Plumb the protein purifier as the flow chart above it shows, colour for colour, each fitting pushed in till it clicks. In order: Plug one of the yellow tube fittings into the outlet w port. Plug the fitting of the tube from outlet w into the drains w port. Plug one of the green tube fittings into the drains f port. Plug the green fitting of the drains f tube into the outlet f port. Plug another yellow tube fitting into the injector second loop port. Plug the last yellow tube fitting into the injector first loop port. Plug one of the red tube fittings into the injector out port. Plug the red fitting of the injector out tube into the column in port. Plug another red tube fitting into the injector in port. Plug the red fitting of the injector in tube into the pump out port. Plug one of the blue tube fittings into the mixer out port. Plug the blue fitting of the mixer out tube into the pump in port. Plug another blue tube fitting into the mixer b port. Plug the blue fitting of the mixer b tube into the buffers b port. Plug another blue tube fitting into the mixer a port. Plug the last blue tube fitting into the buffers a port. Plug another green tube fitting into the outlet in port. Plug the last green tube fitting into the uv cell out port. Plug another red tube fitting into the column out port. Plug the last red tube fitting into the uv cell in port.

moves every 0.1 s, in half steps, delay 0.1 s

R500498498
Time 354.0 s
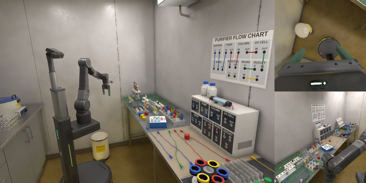C514 R398625743500600500571500429110e363519671

E510501
E534503
R500500498 E568507
E600510
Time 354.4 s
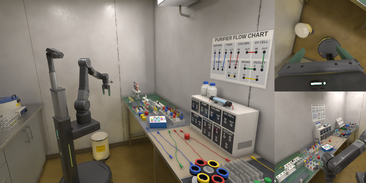C514 R398625743500600500571500429110e363519671

E621512
E624512
E610511
E580508
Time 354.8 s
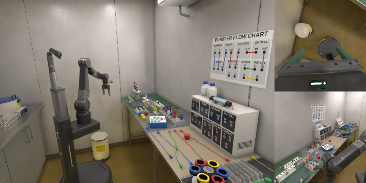C514 R398625743500600500571500429110e363519671

hold
hold
hold
hold
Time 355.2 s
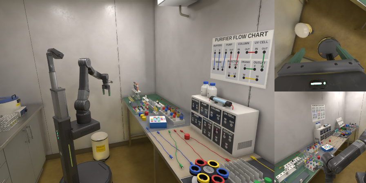C514 R398625743500600500571500429110e363519671

hold
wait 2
R506490508506500494460
R514482522511500489460
R524472541518500481460
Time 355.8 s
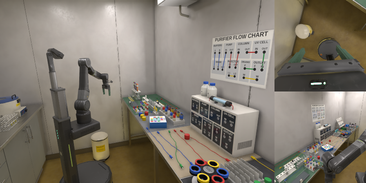C514 R399624744503600502571500429110e363519671

R535466559525500474500
R542468569531500469460
R543476573532500467460
R537486565531500471460
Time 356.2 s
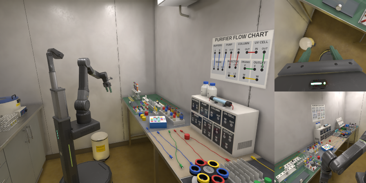C514 R407617760524594524571499429045e362519671

R530492552525500477500
R519496529515498484500
R509500514508498491500
hold
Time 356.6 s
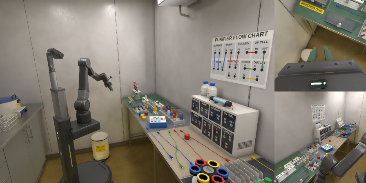C514 R412617767534587535571500430026e362520673

hold
R501498499
hold
hold
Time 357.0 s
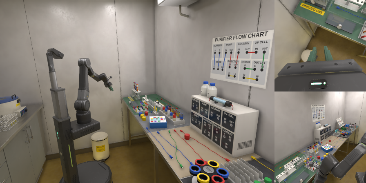C514 R412617768535587536571500430026e362520673

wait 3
R499498496
hold
hold
R500498497
hold
hold
B500498499
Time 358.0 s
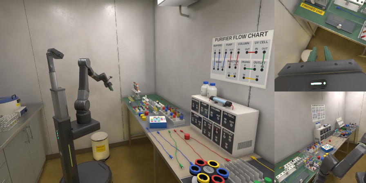C514 R412617768535587536571500430026e362520673

B500493498
B500488497
B500483495
B500478494
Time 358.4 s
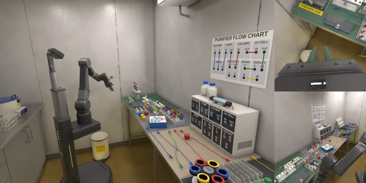C514 R415617765535587535571500429026e364520671

B500473492
B501469491
B501464490
B500460489
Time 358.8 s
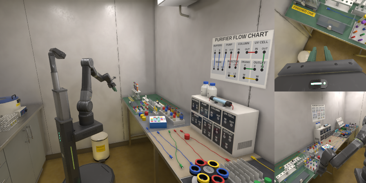C514 R427617754536587534569500428026e373520663

B500456487
B500452486
B500448485
B500444484
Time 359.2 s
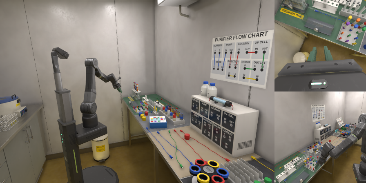C514 R446617737538587533566500425026e387520649

B500441483
B500438482
B500436481
B500433480
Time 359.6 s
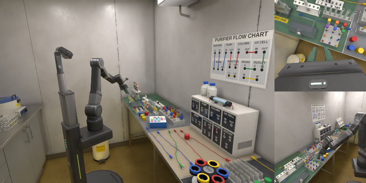C514 R470617713539587531562500422026e406520628

B500431480
B500429479
B500427479
B500426479
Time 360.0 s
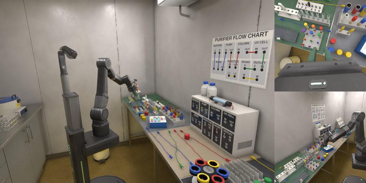C514 R496617684541587529557500418026e427520604

B500425478
B499425478
B499424478
B500424478
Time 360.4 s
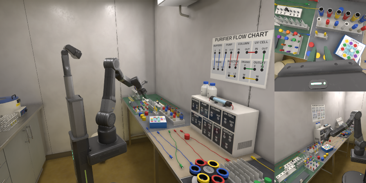C514 R525617647543587525551500414026e452520568

B500425478
B500426478
B500426479
B500427479
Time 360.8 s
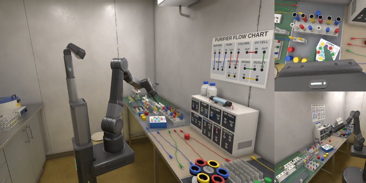C514 R546617616544587523546500411026e466520545

B500429480
B500432480
B500434481
B500436481
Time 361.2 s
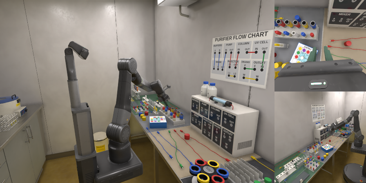C514 R566617582546587520540500409026e482520516

B500439482
B500442483
B500446484
B500449485
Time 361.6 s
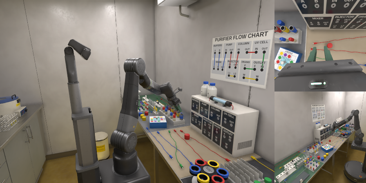C514 R581617552547587518536500407026e495520490

B500453487
B500457488
B500462489
B500466490
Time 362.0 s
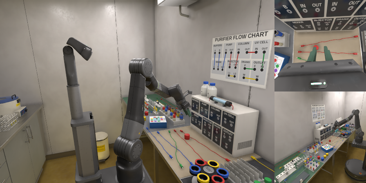C514 R593617526547587516531500405026e505520465

B500470491
B500475492
B501480494
B501484496
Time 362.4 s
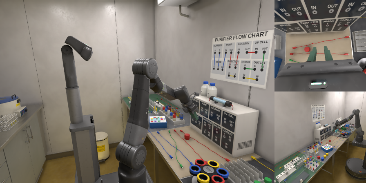C514 R598616512548587515529500404026e509520453

B500489497
B500495498
hold
hold
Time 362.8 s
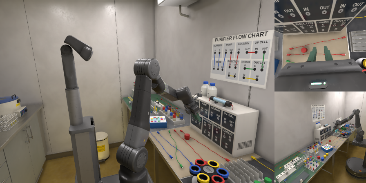C514 R600616509548587514529500404026e510520450

hold
hold
R499480498500500500506
R497460497
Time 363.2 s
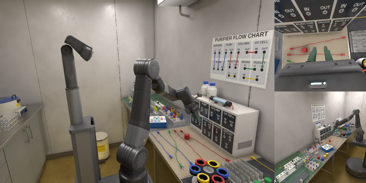C514 R600615509548587514529500404026e510519450

R495430496
R495406496
R494384498
R495376496
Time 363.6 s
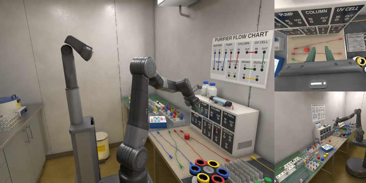C514 R599596509548587514529500404032e504517444

R493376494500498500500
R495382488500494500500
R501402473500484500500
R508428457500474500500
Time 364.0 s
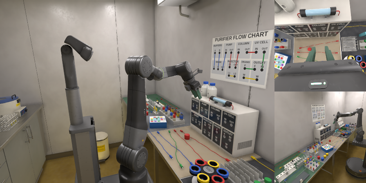C514 R598572506547587517534500406032e500515438

R516458436500460500500
R520480420500450500500
R523492411500444500500
R523498409500440500500
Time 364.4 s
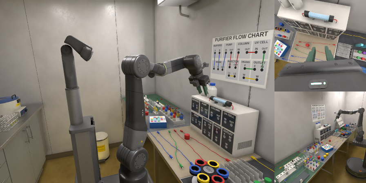C514 R602566493540587530560500420032e497515432

R523498409501440498500
R523500411499440498500
R523500411498440499500
R526504414498440499500
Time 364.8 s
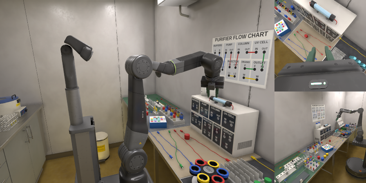C514 R607566474524586545589500453032e500515429

R533514426500448500500
R543528443500456500500
R556548470498470499500
R571566493498484499500
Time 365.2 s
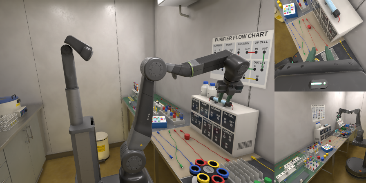C514 R616570459506586550599500488032e516518429

R578580511500494500500
R583586521500498500500
R585588524
R587590524
